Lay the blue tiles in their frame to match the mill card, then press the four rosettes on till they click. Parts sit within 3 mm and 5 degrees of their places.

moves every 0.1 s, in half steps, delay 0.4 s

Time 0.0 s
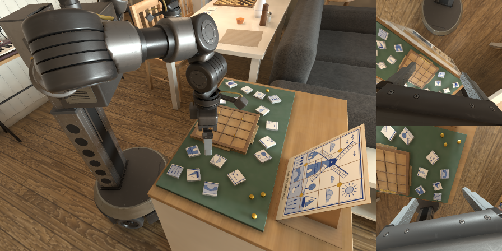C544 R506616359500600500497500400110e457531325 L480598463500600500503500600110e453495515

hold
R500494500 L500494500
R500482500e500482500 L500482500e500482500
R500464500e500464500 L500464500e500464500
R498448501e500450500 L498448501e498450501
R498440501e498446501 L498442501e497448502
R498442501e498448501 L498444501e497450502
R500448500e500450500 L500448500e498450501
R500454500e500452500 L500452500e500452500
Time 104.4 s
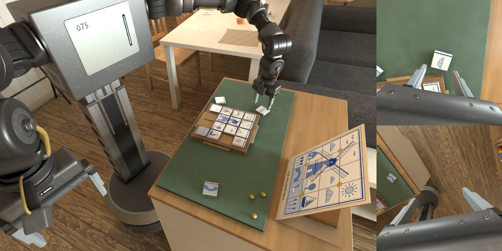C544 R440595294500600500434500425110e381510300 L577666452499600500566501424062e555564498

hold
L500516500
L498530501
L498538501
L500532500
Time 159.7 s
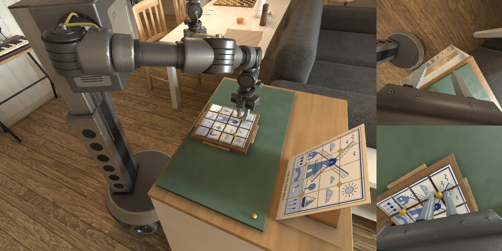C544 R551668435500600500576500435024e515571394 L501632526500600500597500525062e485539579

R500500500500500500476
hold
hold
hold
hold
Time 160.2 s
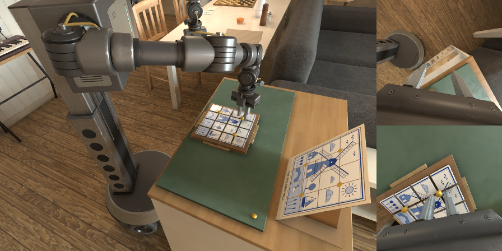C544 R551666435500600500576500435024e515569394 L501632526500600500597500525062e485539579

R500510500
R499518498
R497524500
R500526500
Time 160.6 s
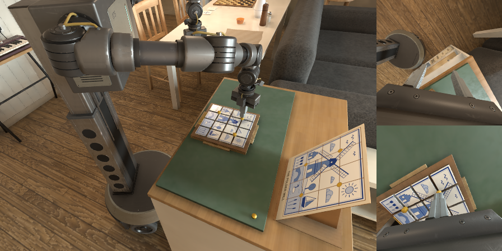C544 R551666435500600500576500435000e515569394 L501632526500600500597500525062e485539579

R500530500
R500534500
R500536500
hold
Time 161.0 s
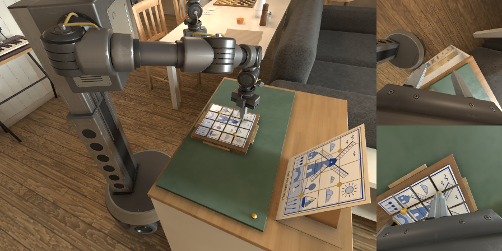C544 R551668435500600500576500435000e515570394 L501631526500600500597500525062e485539579

hold
R499524498
R498510497498500501534
R497494480
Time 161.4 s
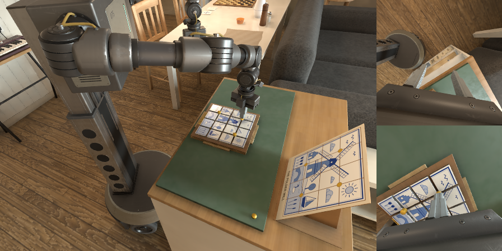C544 R551668435500600500576500435000e515571395 L500631526501600500597499525062e485539579

R494482459
R490478427e512474413
R490484403e508474394
R488496377e502480379
R489498366e492486369
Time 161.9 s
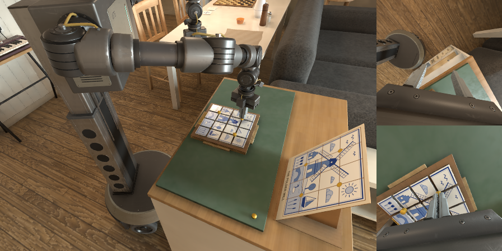C544 R551668435500600499576500435011e515570394 L501632526500600500597500525062e485539579

R488500357e484486369
R485502356e475484374
R485498356
R485500356
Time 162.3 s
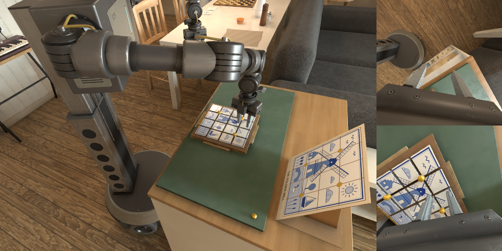C544 R549665418500600499576499435034e517566375 L501631526500600500597500525062e485539580

R486500355
R486502358
R488500357e454486409
R486500358e453484418
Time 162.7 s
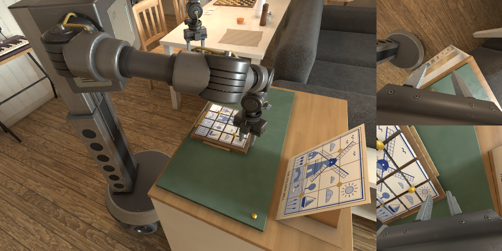C544 R547665391500600500576500435034e514563351 L501631526500600500597500525062e485539579

R486498358e450486423
R486500358e446492428
R487502372e454498442
R490506393e464498459
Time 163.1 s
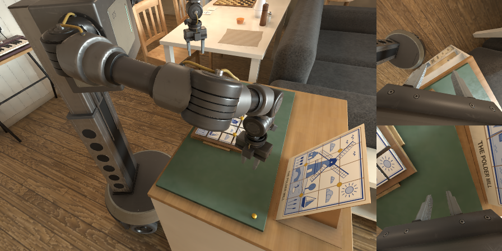C544 R545665367500600500576500435034e505562332 L501632526500600500597500525062e485539579

R493510420500500500500
R496512445
R497510470
R498506484
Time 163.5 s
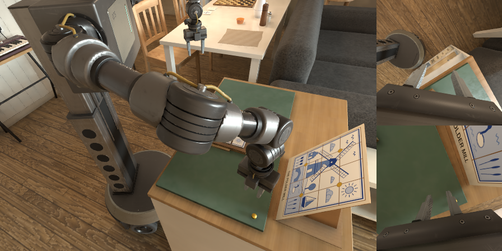C544 R542665338500600500576500435034e496560318 L501632526500600500597500525062e485539580

hold
hold
R500500500
hold
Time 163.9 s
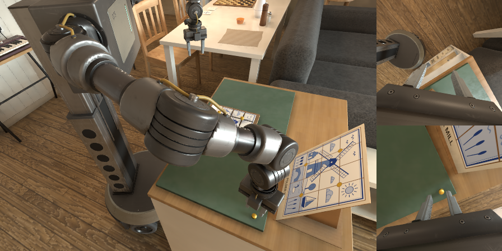C544 R541667326500600500576500435034e493561314 L501632526500600500597500525062e485539579

hold
R502516499
R503532498
R503542498
R502538499
R500526500
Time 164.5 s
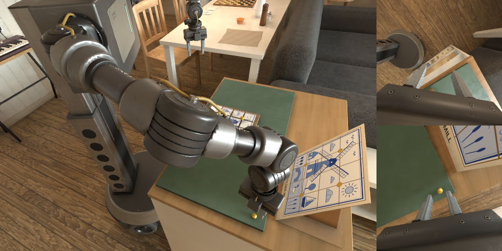C544 R541667325500600500576500435034e492561314 L501632526500600500597500525062e485539579

R498516501
R500506500
hold
hold
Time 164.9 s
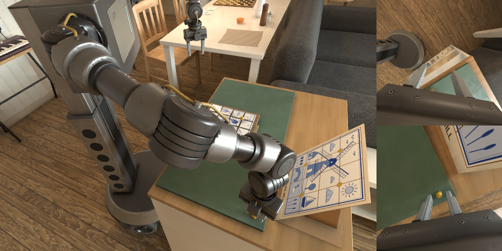C544 R541674324500600500576500435034e494565316 L501632526500600500597500525062e485539579

R500500500500500500474
hold
hold
hold
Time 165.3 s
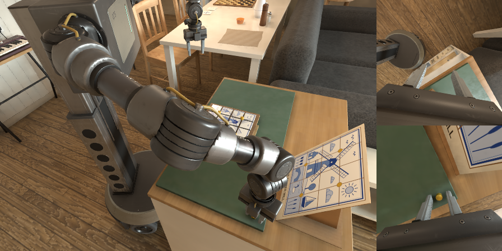C544 R541676325500600500576500435034e494567317 L501632526500600500597500525062e485539579

hold
hold
R500488500500500500492
R498474504
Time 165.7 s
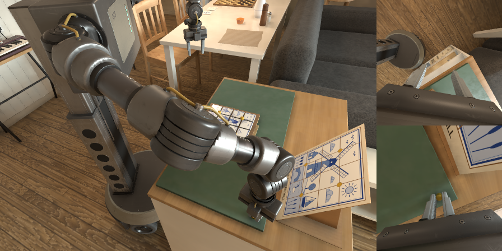C544 R541676325500600500576500435015e494567317 L501632526500600500597500525062e485539579

R494462519
R488458541
R480458573500498500500e503468498
R473460598e509468506
R464474622e519484518
R460488637501498502500e531500534
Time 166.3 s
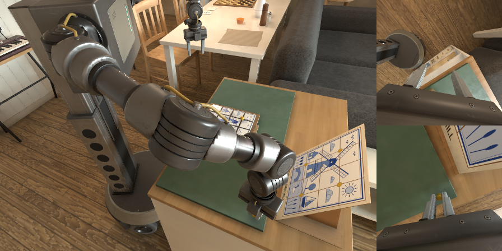C544 R541672326500600500576500435015e493564316 L501632526500600500597500525062e485539579

R461498644501496502500e539508548
R460502647e546510561
R459502646e550514573
R458500647500498500500e550514580
